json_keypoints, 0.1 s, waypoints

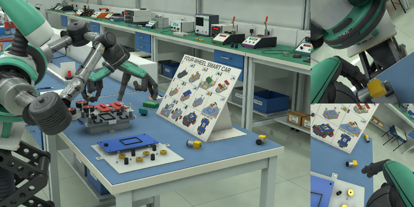R 501 -229 200, 1 1 -100, 100 1 1, 96, tips 15 -12 123, 24 105 124, 6 106 125, -10 40 66, -22 39 59. L 350 56 130, -14 -4 -99, 95 29 -14, 19, tips 14 -26 124, 23 -59 126, 6 -60 125, -10 -42 56, -22 -42 51. Base. Camera 312 -1677 583, 17 95 -27, 98 -17 -1
{"right": {"points": [500.5, -230.1, 320.3, 443.4, -229.9, 199.9, 559.4, -229.1, 200.8], "thumb": [15.1, -12.3, 123.0], "index": [23.8, 105.4, 124.3], "middle": [6.2, 106.3, 125.3], "ring": [-9.8, 39.9, 66.1], "little": [-21.7, 39.2, 59.4]}, "left": {"points": [366.6, 59.9, 248.7, 368.3, 61.3, 127.2, 331.6, 50.1, 132.7], "thumb": [14.4, -26.1, 124.4], "index": [23.4, -59.3, 125.6], "middle": [6.3, -60.3, 125.0], "ring": [-10.3, -41.9, 55.9], "little": [-22.0, -42.2, 50.8]}, "base": [0.0, 0.0, 0.000]}

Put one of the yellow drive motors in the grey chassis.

{"right": {"points": [499.1, -230.5, 320.0, 442.8, -230.3, 199.1, 558.8, -229.5, 200.8], "thumb": [14.9, -12.0, 123.1], "middle": [5.4, 106.3, 125.3], "ring": [-9.8, 40.1, 66.2], "little": [-21.5, 39.2, 59.4]}, "left": {"points": [366.5, 59.9, 220.6, 361.5, 58.8, 100.1, 338.6, 51.8, 103.5], "thumb": [16.2, -41.1, 120.5], "index": [21.9, -50.5, 122.7], "middle": [5.9, -53.6, 122.2], "ring": [-10.5, -42.1, 55.8], "little": [-21.6, -42.2, 50.6]}}
